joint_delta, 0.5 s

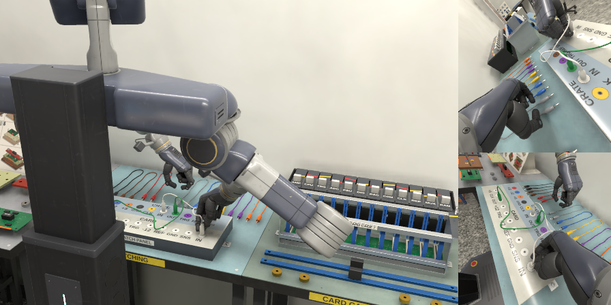R joints 88 56 -117 124 68 -60 8, 271 -112 56, -39 21 -90, 73 66 -16, 0, tips 7 48 118, 16 57 124, 6 44 70, -10 41 62, -21 39 56. L joints 32 82 -110 81 118 -44 -58, 472 38 53, 0 0 -100, 0 100 0, 6, tips 17 -32 106, 18 -61 108, 6 -44 74, -10 -41 66, -21 -39 60. Torso joints 560. Base. Camera -828 -551 787, 87 28 -39, 31 -95 1

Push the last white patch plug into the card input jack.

R510502490507499502494530t516461507i498510502m500500503r500500504l501499503 L502503499507498504505501t500500500i500499501m500500500r500500499l500500500 B500500501
